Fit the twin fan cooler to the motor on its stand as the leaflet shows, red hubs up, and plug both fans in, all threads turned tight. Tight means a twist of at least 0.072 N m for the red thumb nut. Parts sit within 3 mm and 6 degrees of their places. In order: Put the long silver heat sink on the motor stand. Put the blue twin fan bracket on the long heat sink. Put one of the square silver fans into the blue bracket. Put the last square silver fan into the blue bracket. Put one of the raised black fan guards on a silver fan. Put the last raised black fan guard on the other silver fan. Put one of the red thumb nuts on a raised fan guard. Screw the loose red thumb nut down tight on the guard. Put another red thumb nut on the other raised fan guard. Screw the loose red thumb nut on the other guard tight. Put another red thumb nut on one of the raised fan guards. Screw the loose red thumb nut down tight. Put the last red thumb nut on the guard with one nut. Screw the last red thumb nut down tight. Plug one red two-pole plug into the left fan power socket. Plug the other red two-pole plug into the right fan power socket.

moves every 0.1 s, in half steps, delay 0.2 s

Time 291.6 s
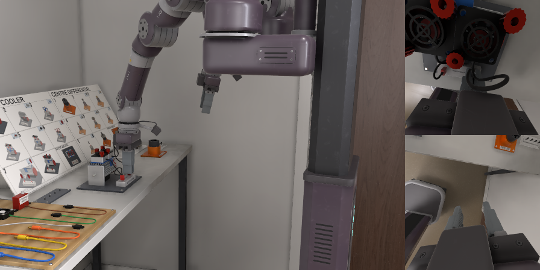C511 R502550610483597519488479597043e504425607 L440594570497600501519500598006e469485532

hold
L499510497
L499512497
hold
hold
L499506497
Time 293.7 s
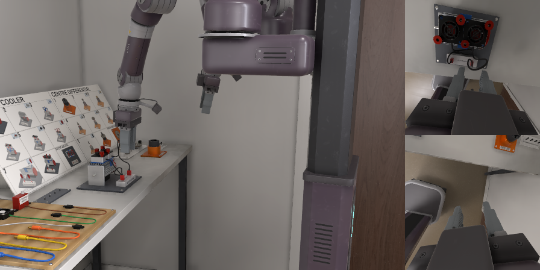C511 R502550611483597519488479597043e504425608 L440573569493600507523495597032e469460532

L512428446509506508500
L518466418509502508500
L518520421509502508500
L513560439509504508500
L507566464506504506500e478546507
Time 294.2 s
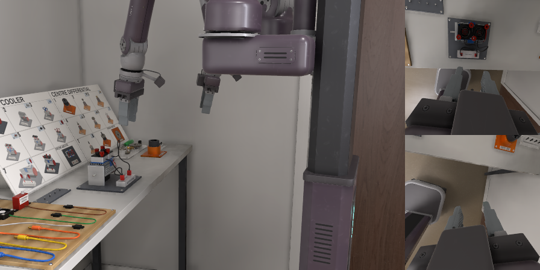C511 R502550611483597519488479597043e504425608 L442552559486598516530488595039e472436522

L502552482504504505500e481540511
L500528493
hold
hold
hold
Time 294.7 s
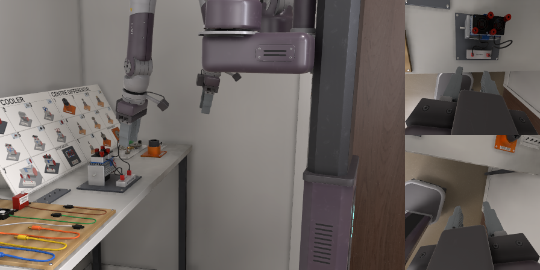C511 R502550611483597519488479597043e504426608 L444566550481596522534485593039e468444522

hold
hold
hold
hold
hold
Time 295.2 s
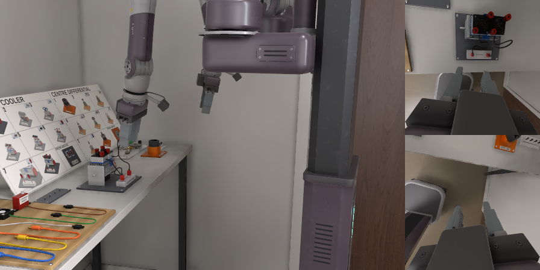C511 R502550611483597519488479597043e504426608 L444566550481596522534485593039e468444522

hold
hold
hold
hold
hold
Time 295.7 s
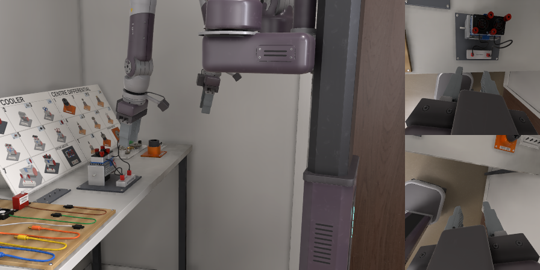C511 R502550611483597519488479597043e504426608 L444566550481596522534485593039e468444522

hold
hold
hold
hold
hold
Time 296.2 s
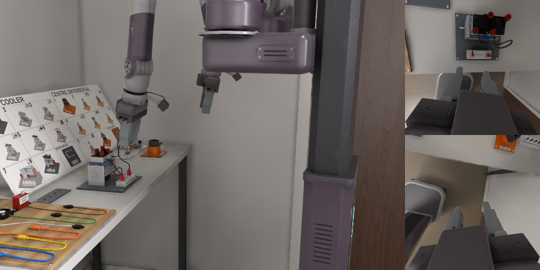C511 R502550611483597519488479597043e504426608 L444566550481596522534485593039e468444522

done
